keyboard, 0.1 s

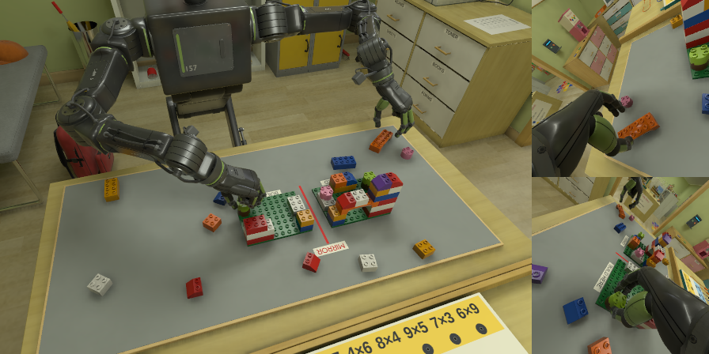R -49 619 520, 1 100 1, 96 -1 29, 24, tips 15 28 124, 24 67 125, 6 67 125, -10 43 56, -22 42 51. L 368 602 797, 3 100 -1, -78 3 63, 48, tips 15 -15 124, 24 -78 125, 6 -78 125, -10 -41 66, -21 -39 59. Base. Camera 673, 1 71 70, 100 -1 0

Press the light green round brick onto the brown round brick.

R> x15
